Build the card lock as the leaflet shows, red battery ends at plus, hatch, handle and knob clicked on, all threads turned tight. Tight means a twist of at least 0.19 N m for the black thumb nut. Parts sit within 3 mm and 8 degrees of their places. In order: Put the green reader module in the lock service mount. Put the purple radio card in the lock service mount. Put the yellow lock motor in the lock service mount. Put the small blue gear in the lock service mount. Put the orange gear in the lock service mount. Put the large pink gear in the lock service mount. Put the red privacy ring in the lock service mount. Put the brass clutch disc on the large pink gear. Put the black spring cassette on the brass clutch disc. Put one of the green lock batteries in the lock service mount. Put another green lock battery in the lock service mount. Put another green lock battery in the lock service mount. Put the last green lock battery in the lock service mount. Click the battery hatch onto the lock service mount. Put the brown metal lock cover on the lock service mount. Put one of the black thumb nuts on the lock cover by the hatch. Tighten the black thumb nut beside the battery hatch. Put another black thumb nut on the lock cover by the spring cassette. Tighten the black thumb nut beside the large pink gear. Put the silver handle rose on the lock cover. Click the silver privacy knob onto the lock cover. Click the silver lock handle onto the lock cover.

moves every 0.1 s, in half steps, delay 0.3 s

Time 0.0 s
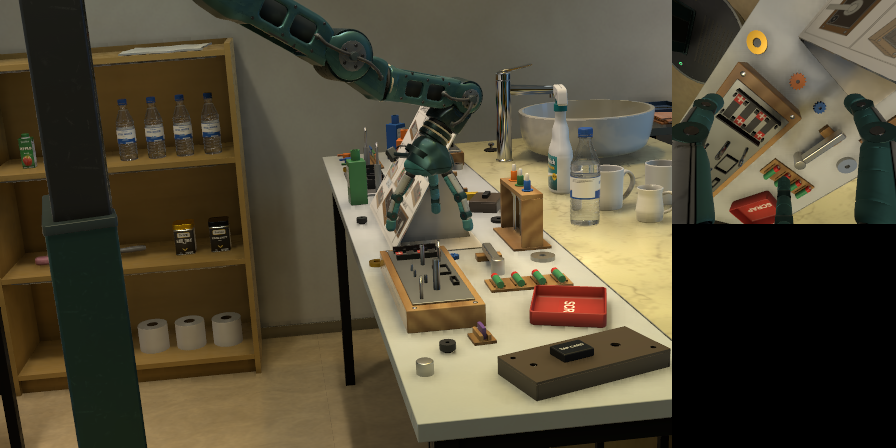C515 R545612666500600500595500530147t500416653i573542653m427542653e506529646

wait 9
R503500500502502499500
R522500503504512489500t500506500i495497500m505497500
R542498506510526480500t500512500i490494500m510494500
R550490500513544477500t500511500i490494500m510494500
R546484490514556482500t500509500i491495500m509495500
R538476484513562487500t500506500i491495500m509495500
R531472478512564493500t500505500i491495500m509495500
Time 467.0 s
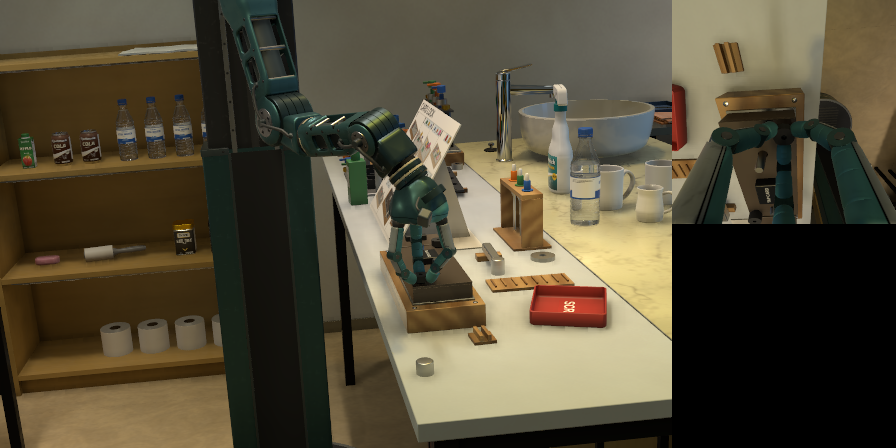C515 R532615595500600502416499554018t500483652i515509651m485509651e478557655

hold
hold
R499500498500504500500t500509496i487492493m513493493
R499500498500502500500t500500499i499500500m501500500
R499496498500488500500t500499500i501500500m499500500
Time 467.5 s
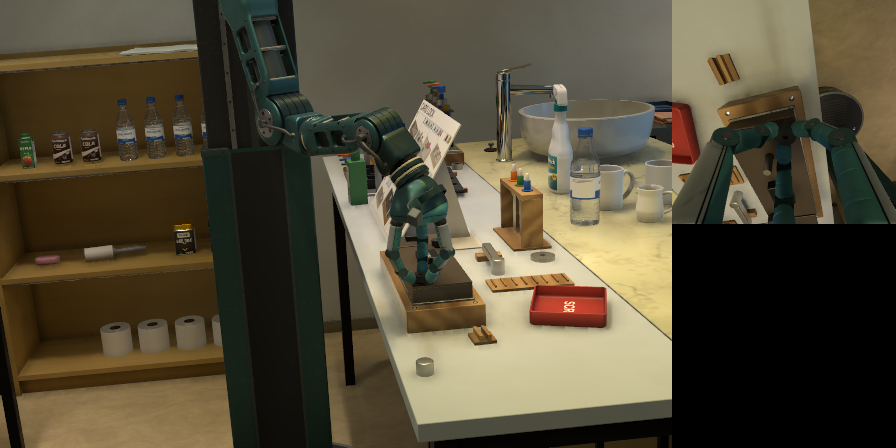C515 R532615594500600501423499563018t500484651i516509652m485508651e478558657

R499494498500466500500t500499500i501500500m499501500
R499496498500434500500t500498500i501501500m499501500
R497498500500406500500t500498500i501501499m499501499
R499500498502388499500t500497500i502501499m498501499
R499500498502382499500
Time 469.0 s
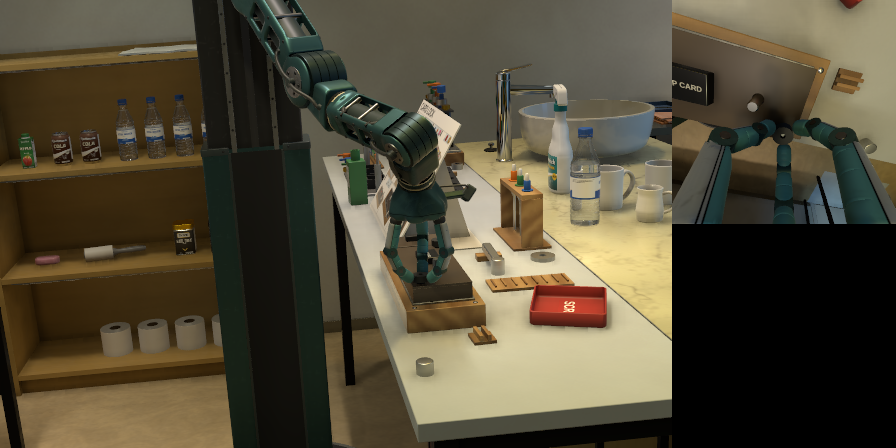C515 R532615594500600501490501401024t500480653i518510653m482511653e494537629

R499502498500564500500t500518491i483490489m520488488
R499502498498598501500t500516492m519489489
R499500498498616501500t500518491i482489488m521488487
R497500500500620500500t500519490i480488487m524486485
R498500501500620500500t500522488i478487485m525485483
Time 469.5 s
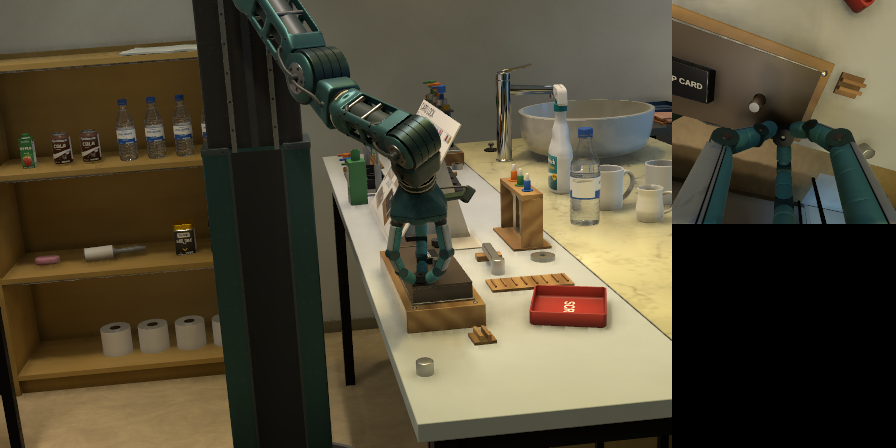C515 R532615594500600501478501403018t500482652i514508651m483510652e495536628

R500500500500620500500m524486484
R499500498500622500500t500521489i476486484
R498500501500622500500
R500500503497620500500
R499500498496614501500
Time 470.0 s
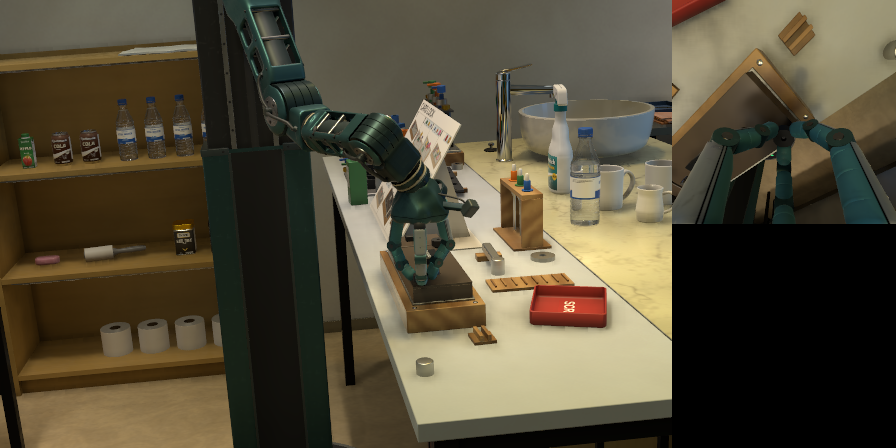C515 R532615594499600501405499469018t500484651i514508651m483510652e483551642

R498500501497590500500
R501500504499560498500
R502500503500532500500
R502500503t500518490m527485483
R502500503498506501500
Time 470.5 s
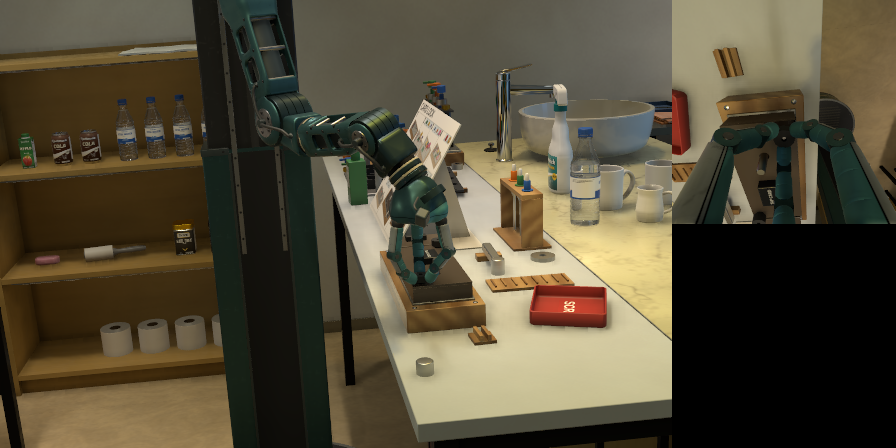C515 R532615594500600501417500556018t500484651i514508651m482510652e478557656

hold
hold
R502500499500500500500
hold
hold
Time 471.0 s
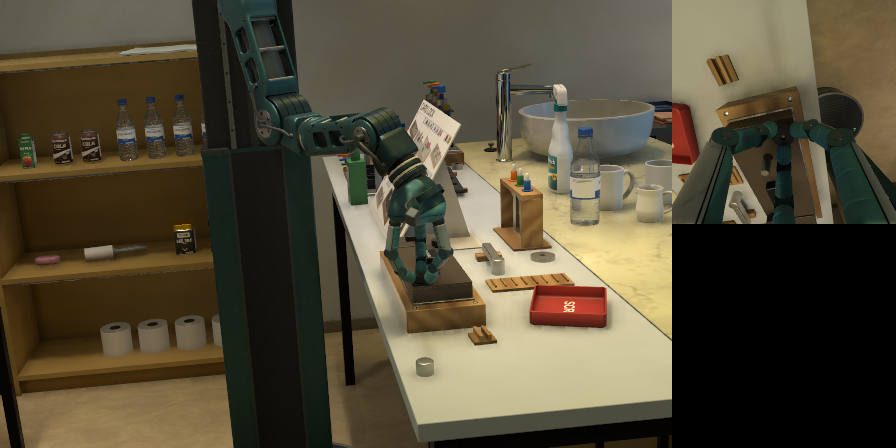C515 R532615594500600501423500563018t500482652i514508651m484509652e477558657

hold
Ri478488486m524487485
Rt500510496i489494494m512493494
Rt500499500i499500500m501500500
Ri501500500m499500500
Rt500499500i501501500m499501500
Rt500499499i501501499m499501499
R500502500t500497499i502501499m498501499
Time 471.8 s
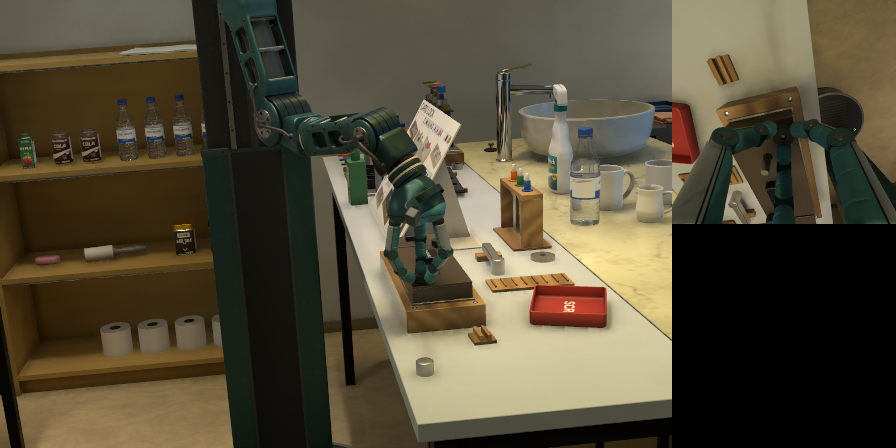C515 R532615594501600501422500563020t500481652i515509652m484509652e477558657

Rt500496500i503502500m497502500
Rm498501500
hold
Rt500499500
Rt500499500i502501500
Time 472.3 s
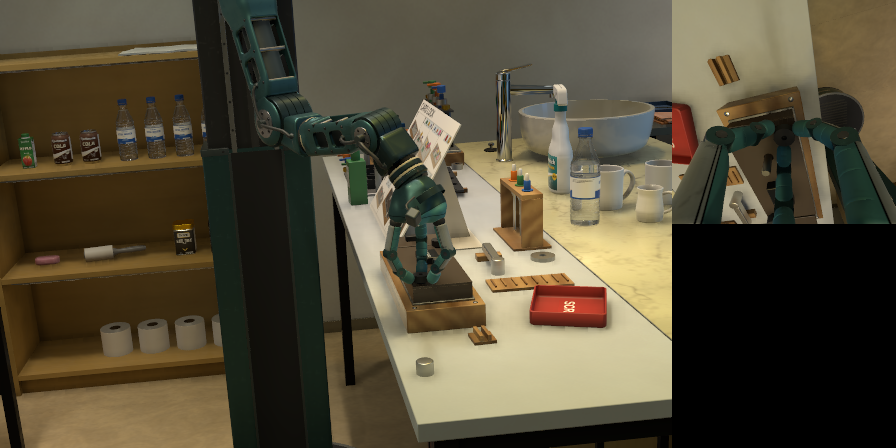C515 R532615594500600501423500563027t500478652i518511651m480511652e477558657

Ri502501501m499501501
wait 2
R503494500500486500500
R506490501500466500500t500502500i498499500m503498500
R506492501500430500500t500504500i496497500m505497500
R500500500501406502500t500504500
R500504497502416499500t500504500i495497500m505497500
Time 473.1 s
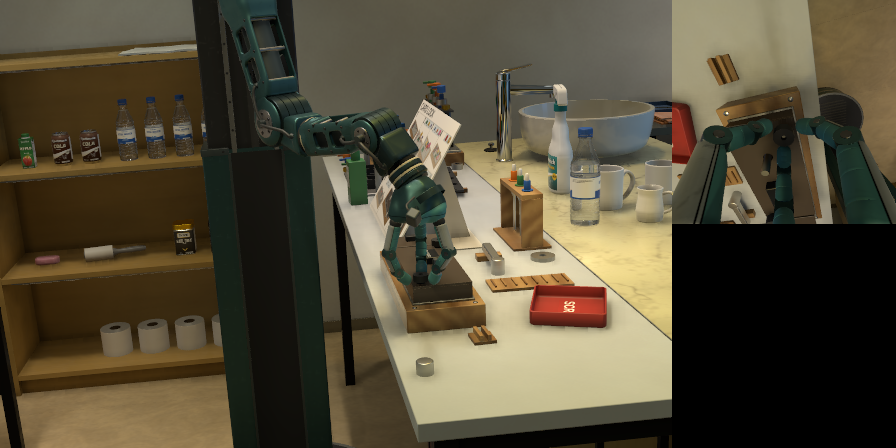C515 R532615594500600501421500561033t500475652i522513653m478512653e477558657

R502504499500444497500t500504501i500500499m504497500
R502504499500472497500t500504500m501500499
R500502500500490500500t500502499i495497498m505497497
Rt500508495i485491493m514492492
Rt500515491i476486486m524486485
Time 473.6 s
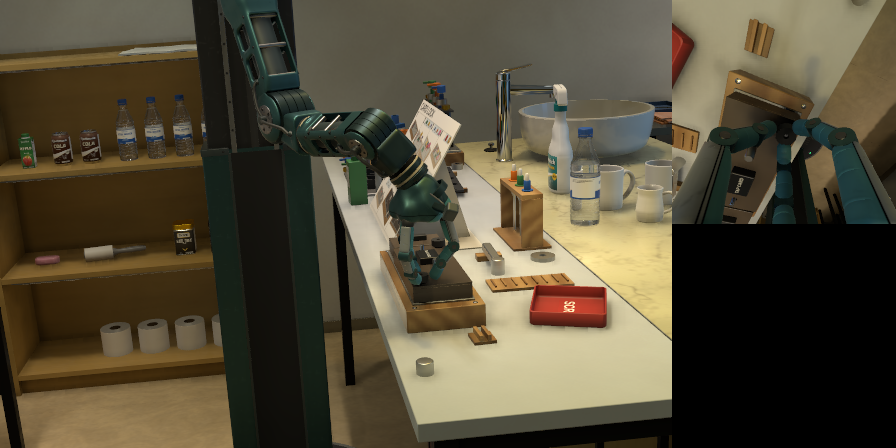C515 R533615595500600501400500503023t500481652i518511653m483510653e479555650

Rt500513493i478487488m522488487
Rt500514492i476486485m524486485
R500498497500502500500t500517491i472484482m527484482
R500500497500510500500t500518490i471483480m528484480
R500498497500518500500
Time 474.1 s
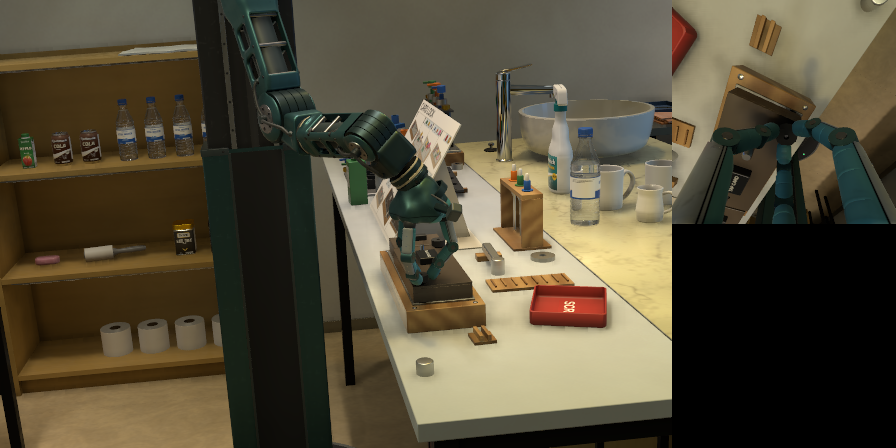C515 R533615595500600501400500499018t500485651i517510652m485509652e479555649

R500498497500522500500t500517490
R500498497500524500500
R499498498499526498500
R499498498497526500500
R499498498498526501500
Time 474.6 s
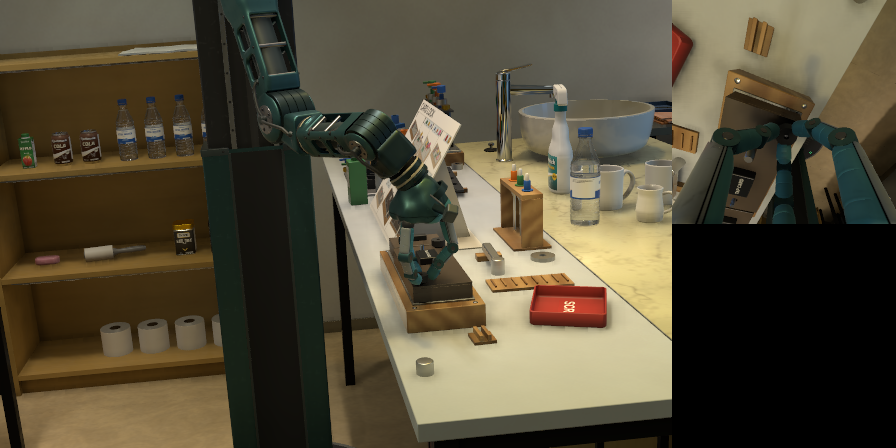C515 R533615595500600501400499509017t500485651i517510652m485509652e479555651

R500500497500524500500
R499500498500520500500
R499498498500514500500
R499500498500512500500
R499500498500512500500
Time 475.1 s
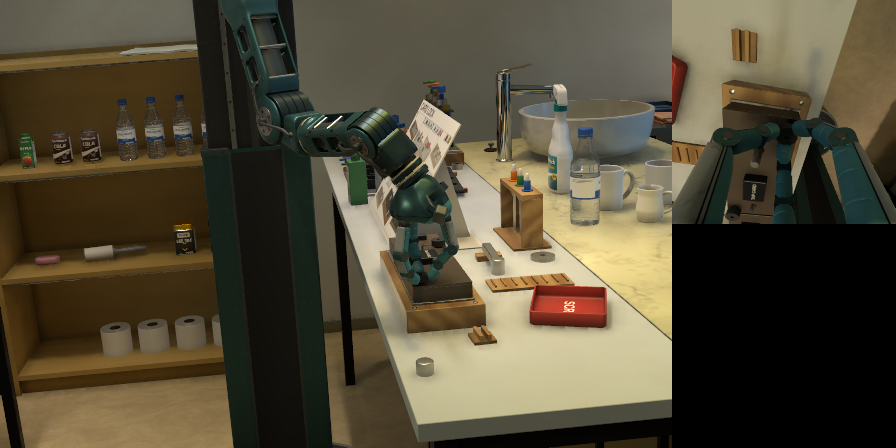C515 R533615595500600501404499529017t500485650i517510652m485508652e478557653

R500498500500512500500
R500500503500510500500
R500500503500516500500
R500500503500522500500
R500500503500520500500
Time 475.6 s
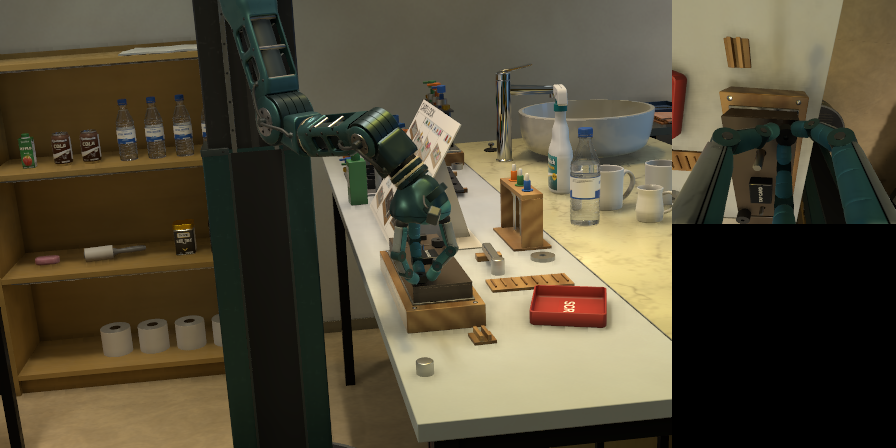C515 R533615594500600501408499538017t500485650i516509652m484509652e478557654

R502500503500514500500
R501500502500496500500
R501500502500494500500
hold
hold
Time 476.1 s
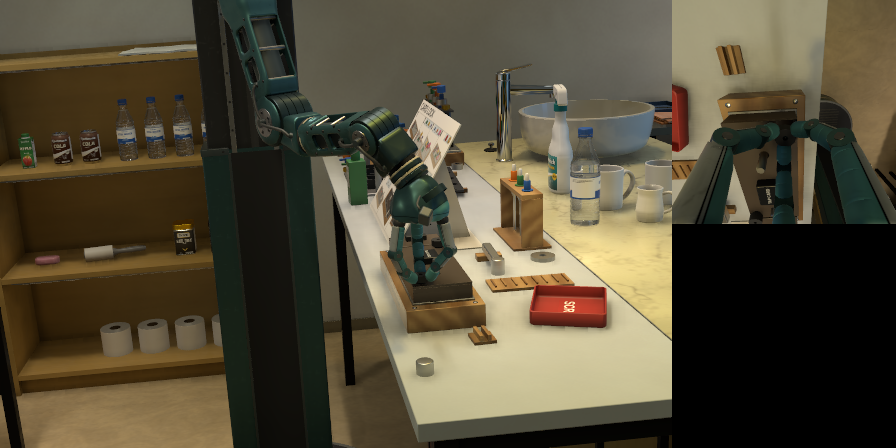C515 R532615594500600501413499549018t500485650i515509651m483510652e478557655

hold
Rt500511494i481490489m521488488
Rt500503499i495497498m505497498
Rt500499500i501500500m499500500
Rt500499500i501501500
Rt500498500i501501500m499500500
Rt500498500i501501500m499501500
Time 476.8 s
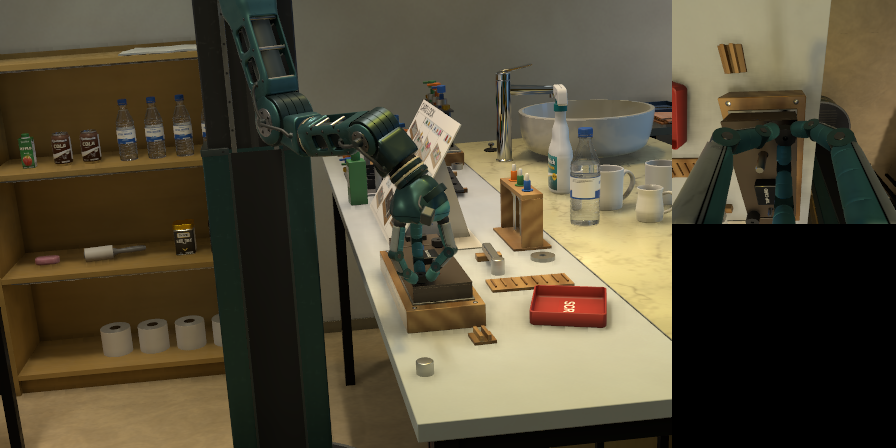C515 R532615594500600501411499546019t500485651i516509652m483510652e478557655

R498500501t500497499i502501499m497502499
Rt500498500i502501499
Rm499501500
Rt500498500
Rt500497501i501500501
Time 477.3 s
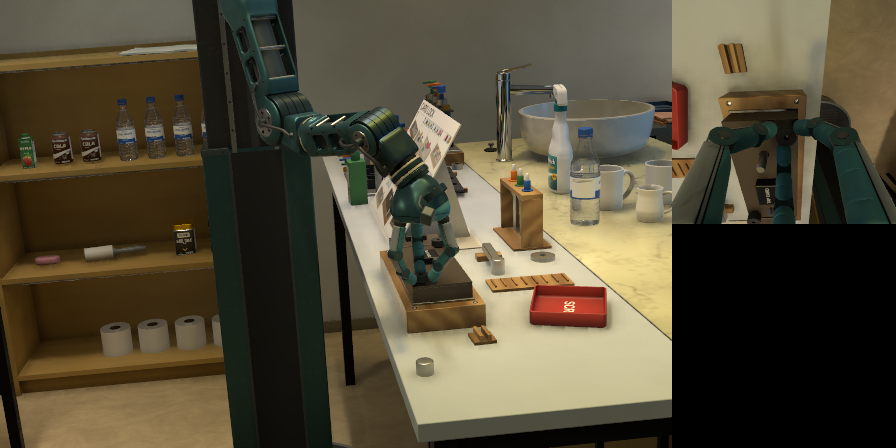C515 R533615594500600501412499547025t500481651i519511652m480511653e478557655

Rt500496501
hold
Rt500498501i501500500m499500500
hold
R500494500
R500478500
R504464505499500498500
R515458516
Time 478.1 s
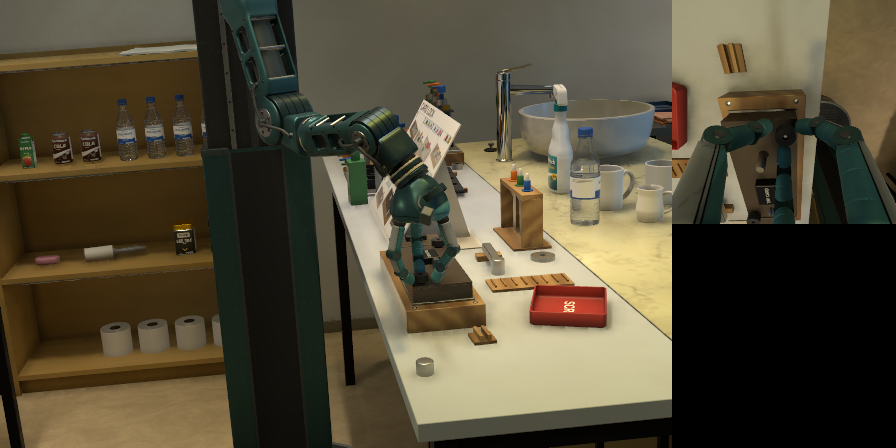C515 R532615594500600501412499547032t500476652i521512652m478512653e478557655

R525462529
R535478539
R537494542
R532500536
R521500524
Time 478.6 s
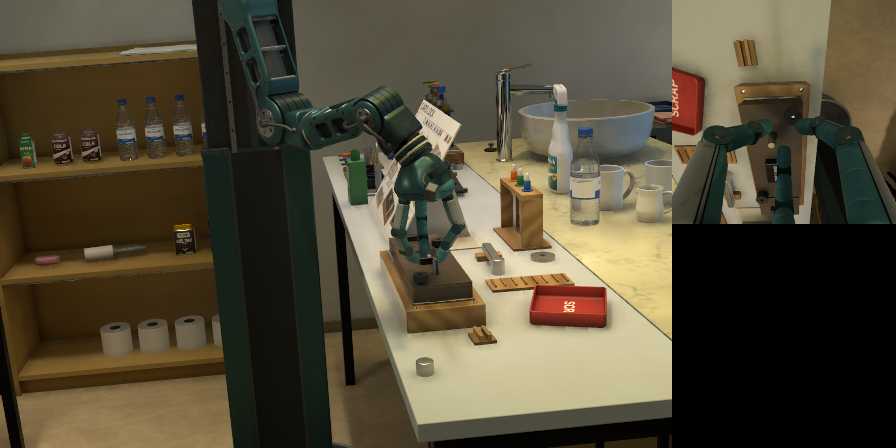C515 R536606598500600500412501547033t500475652i522512652m478513653e478558657

R514500515
R507500510
hold
hold
hold
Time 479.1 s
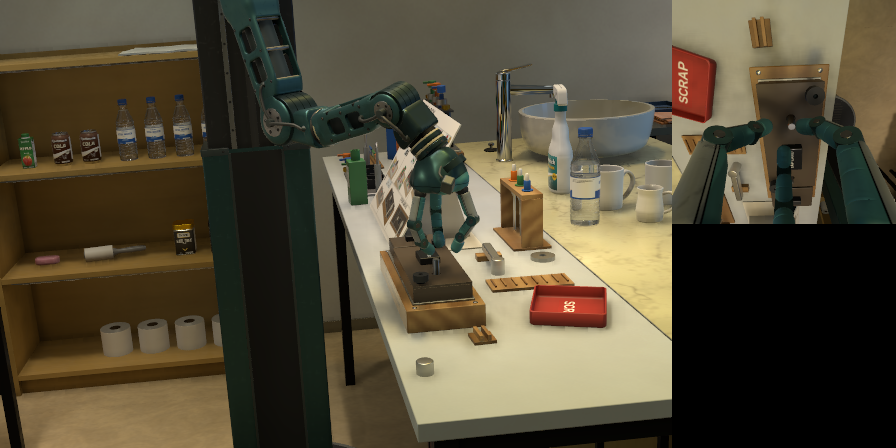C515 R542606605500600500412500547033t500475652i522512652m478513653e480558659

Rt500498501i501501501m499500501
Rt500488504i510506504m490506504
Rt500469505i528516505m473516505
Rt500455502i542524501m458524501
Rt500458497i540523496m460523496
Rt500470494m474515494
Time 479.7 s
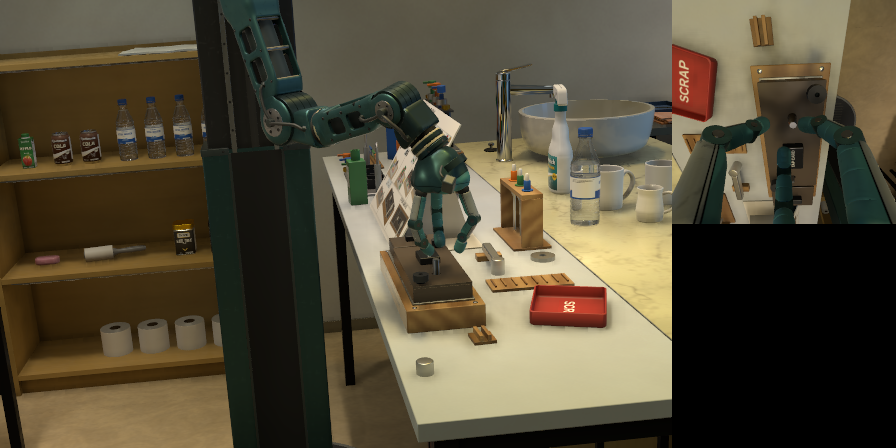C515 R543606605500600500412500547047t500468655i527516655m473516655e480558660

Rt500484496i512507496
Rt500493498
hold
R501496502t500509500i497499500m503498500
R510484510500496500500t500516500i492496500m508495500
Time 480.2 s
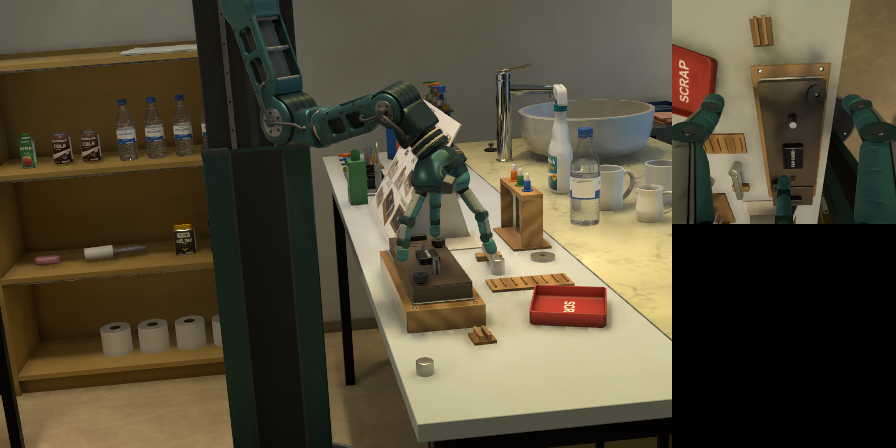C515 R543606605500600500412500547147t500415653i572541653m428541653e480558659

R521474524500490500500t500513500i490494500m510494500
R542480548500482500500t500508500i491495500m510494500
R558492569501476502500t500504500i491495500m510494500
R569500581501472502500t500504500i490494500m510494500
R573502585500472500500t500504500i490494500m510494500
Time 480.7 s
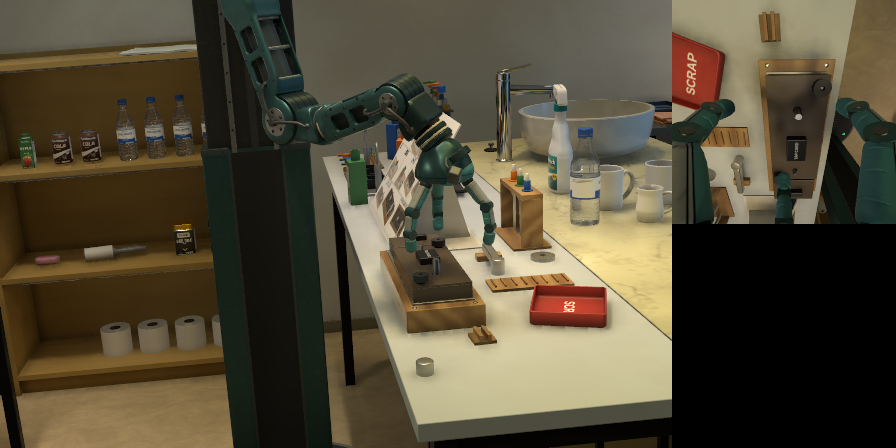C515 R545603608500600500410500543127t500430653i563536653m437536653e481558660

R574500584500472500500t500506500i490494500m510494500
R573500585500470500500t500507500i490494500m510494500
R572500584502470499500t500508500i490494500m510494500
R572500584502470499500t500508500i490494498m510494496
R574498584502470499500t500509499i490494492m510494491
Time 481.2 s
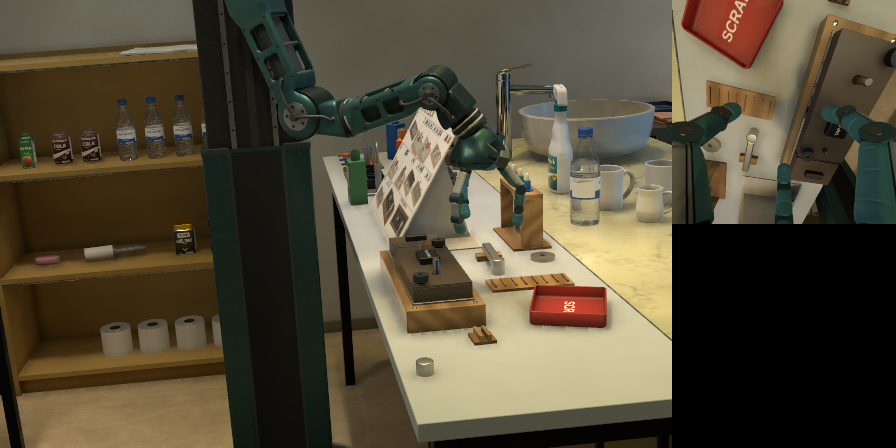C515 R564602629499600500402499519099t500437653i549528653m452528653e488556663

R573500585502470499500t500509499i490494488m510494487
R572500584502472499500t500510499i491495486m504498493
R570500582500472500500t500512493i496498493m504498493
R567498577500474497500t500511490i498499496
R558500569500476497500t500511486
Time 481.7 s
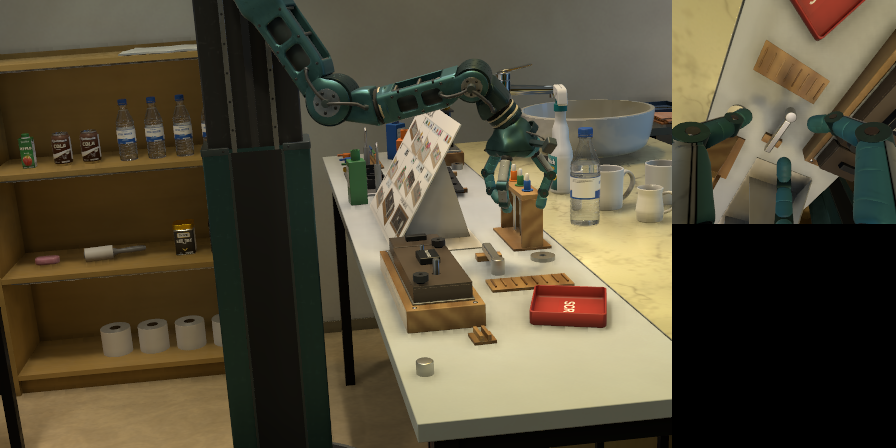C515 R583603651499600500400499493064t500451652i532518643m469518642e501551667

R543500550502482499500t500508496i496497497m504498498
R530498535502488499500t500506501i490494494m510494494
R517498519502492499500t500498502i501500500m500500499
R510500513t500499495m497502501
R504500505500498500500i505503503
